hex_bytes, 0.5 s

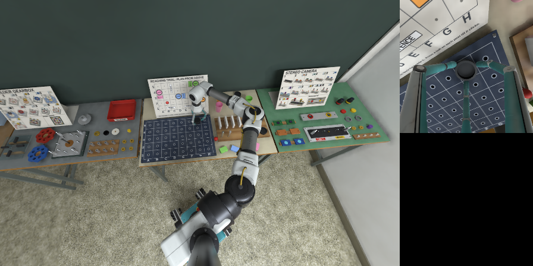R -25 995 633, 0 100 0, 59 0 -81, 58, tips 0 -35 199, 30 18 199, -31 18 200. Base. Head -36 62. Camera 1032, 0 89 46, 100 0 0

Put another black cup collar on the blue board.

8F88FC5788008008009798007D68008218158007E3817801800800800800800
